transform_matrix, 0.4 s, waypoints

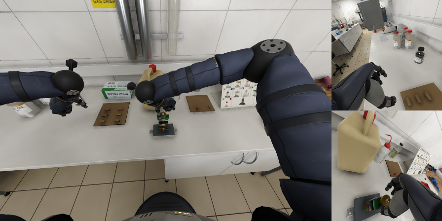R 501 -1 150, 0 0 -100, 80 -60 0, 29, tips 10 13 125, 15 71 125, 6 44 74, -10 40 66, -21 39 59. L 495 400 202, 39 7 -92, 17 -98 0, 39, tips 15 -9 124, 15 -84 125, 7 -44 74, -10 -40 66, -21 -39 60. Base. Camera 127 -2 561, 68 -2 -73, -3 -100 0
right matrix: 0.605 0.796 -0.005 0.501 0.796 -0.605 -0.001 -0.001 -0.003 -0.003 -1.000 0.150; gripper: 0.029; thumb: 0.010 0.013 0.125; index: 0.015 0.071 0.125; middle: 0.006 0.044 0.074; ring: -0.010 0.040 0.066; little: -0.021 0.039 0.059
left matrix: 0.905 0.174 0.387 0.495 0.160 -0.985 0.071 0.400 0.394 -0.002 -0.919 0.202; gripper: 0.039; thumb: 0.015 -0.009 0.124; index: 0.015 -0.084 0.125; middle: 0.007 -0.044 0.074; ring: -0.010 -0.040 0.066; little: -0.021 -0.039 0.060
base: 0.000 0.000 0.000

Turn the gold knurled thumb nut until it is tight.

right matrix: 0.608 0.794 0.004 0.491 0.794 -0.608 0.001 0.024 0.004 0.003 -1.000 0.150; gripper: 0.017; thumb: 0.017 0.024 0.124
left matrix: 0.906 0.174 0.386 0.497 0.158 -0.985 0.072 0.400 0.393 -0.004 -0.919 0.201; thumb: 0.014 -0.010 0.124; index: 0.015 -0.084 0.126; little: -0.022 -0.040 0.059
